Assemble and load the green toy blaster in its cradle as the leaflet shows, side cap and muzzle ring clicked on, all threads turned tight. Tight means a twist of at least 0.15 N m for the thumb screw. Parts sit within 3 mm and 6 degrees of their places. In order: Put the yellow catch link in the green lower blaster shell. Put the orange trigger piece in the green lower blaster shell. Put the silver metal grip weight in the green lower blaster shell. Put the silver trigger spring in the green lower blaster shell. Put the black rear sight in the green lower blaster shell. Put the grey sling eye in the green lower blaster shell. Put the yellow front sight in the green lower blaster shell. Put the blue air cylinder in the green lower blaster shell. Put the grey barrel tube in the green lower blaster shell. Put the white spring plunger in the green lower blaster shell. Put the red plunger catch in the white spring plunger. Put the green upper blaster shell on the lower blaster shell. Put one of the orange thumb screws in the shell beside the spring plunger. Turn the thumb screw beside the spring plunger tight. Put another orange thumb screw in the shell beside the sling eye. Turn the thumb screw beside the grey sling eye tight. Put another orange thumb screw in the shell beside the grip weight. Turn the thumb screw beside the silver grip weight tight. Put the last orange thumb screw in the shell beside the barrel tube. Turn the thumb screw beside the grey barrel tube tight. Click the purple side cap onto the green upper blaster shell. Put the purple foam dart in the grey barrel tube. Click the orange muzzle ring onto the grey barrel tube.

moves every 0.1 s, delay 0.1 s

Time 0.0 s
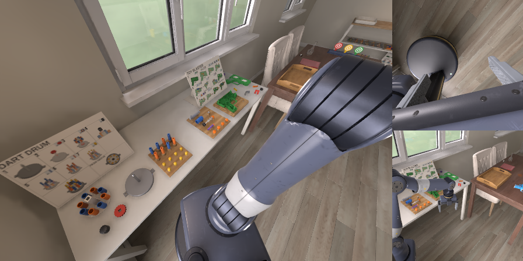C551 R612624329499600500597501523110e552533281 E486551

hold
E501507
E502520
E503530
E502526
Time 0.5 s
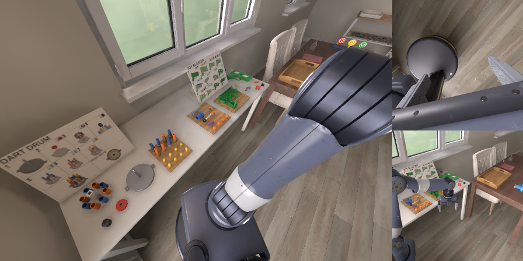C555 R613623329499600500597501523110e552531281 E487555

hold
hold
hold
hold
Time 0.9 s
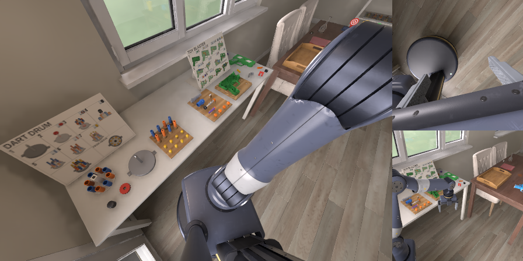C558 R613622329499600500597501522110e552530281 E487558

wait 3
R500496500e500496500
R500488500e500488500
R500480500e500481500
R499477500e500478500
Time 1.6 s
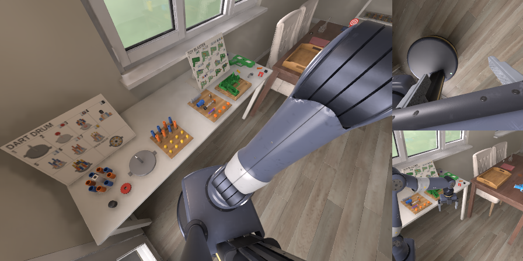C558 R614621329499600500597501522110e552530281 E487558

R499479500e500478500
R500485500e501483500
R500494499e501492500
hold
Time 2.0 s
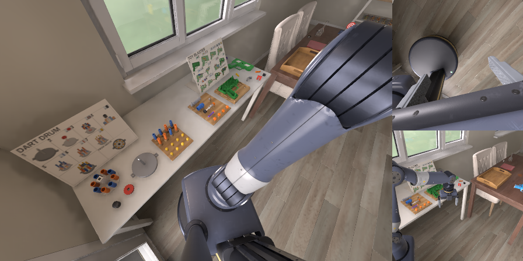C558 R614622329499600500597501522110e552531281 E487558

hold
hold
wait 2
B501497501
B503493503
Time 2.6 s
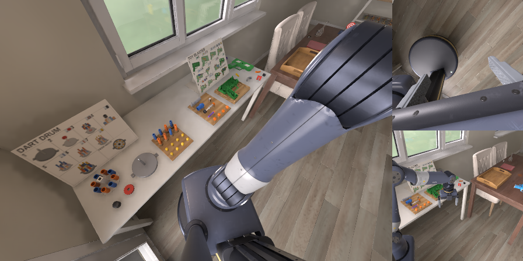C558 R614622329499600500597501522110e552530281 E487558

B506488505
R500500501 B508483508
B511477510
B513473512
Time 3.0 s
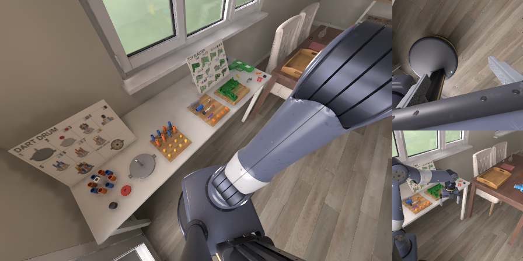C558 R614622329499600500597501522110e552530281 E487558

B515468514
B517463516
B519459518
B521456520
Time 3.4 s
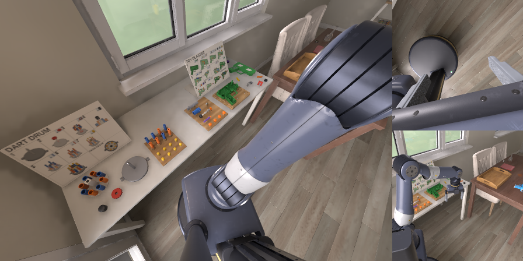C558 R613622329499600500597501522110e551530280 E487558

B523453521
B525448523
B526445524
B528442525
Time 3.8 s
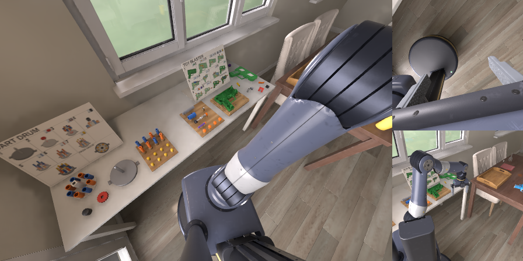C558 R613622329499600500597501522110e550530279 E487558

B529439527
B531437528
B531436529
B531436528
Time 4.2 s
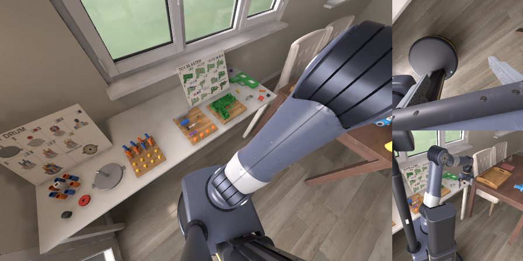C558 R613622329499600500597501522110e549530279 E487558

B532434529
B533433530
B533433530
B533433530
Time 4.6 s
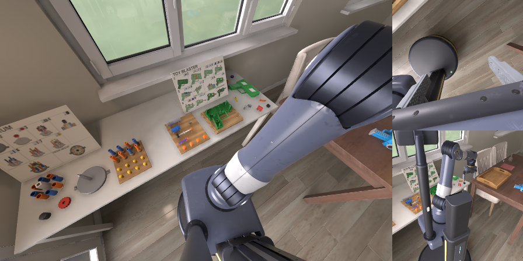C558 R613622329499600500597501522110e549530279 E487558

B532433529
B531435528
B531436528
B530438528
